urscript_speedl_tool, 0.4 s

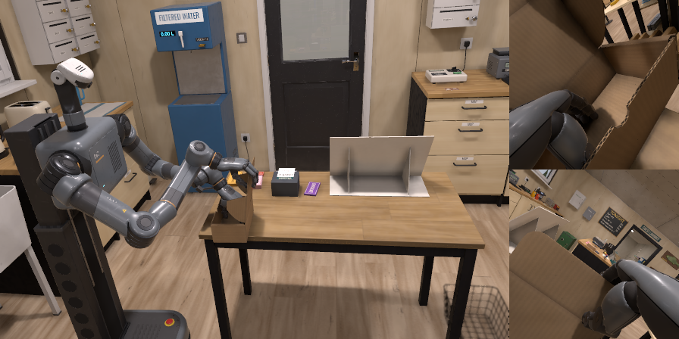R -77 692 1294, 41 91 -3, 90 -41 -13, 20, tips 17 29 124, 25 65 125, 6 65 124, -14 65 121. L -162 907 1400, 0 100 0, -88 0 47, 67, tips 17 -7 124, 27 -87 125, 6 -93 124, -16 -90 121. Base. Camera 1725, -4 44 90, 100 8 0

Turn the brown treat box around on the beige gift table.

speedl(in_tool([-0.001, 0.019, 0.026, -1.19, 0.19, 0.02]), a=5) # right
rq_move(202) # right
set_thumb([0.000, 0.000, 0.000]) # right
set_index([0.000, 0.000, 0.000]) # right
set_middle([0.000, 0.000, 0.000]) # right
set_ring([0.000, 0.000, 0.000]) # right
speedl(in_tool([0.000, 0.000, 0.000, 0.00, 0.00, 0.00]), a=5) # left
rq_move(75) # left
set_thumb([0.000, 0.000, 0.000]) # left
set_index([0.000, 0.000, 0.000]) # left
set_middle([0.000, 0.000, 0.000]) # left
set_ring([0.000, 0.000, 0.000]) # left
set_base([0.000, 0.000, 0.000])
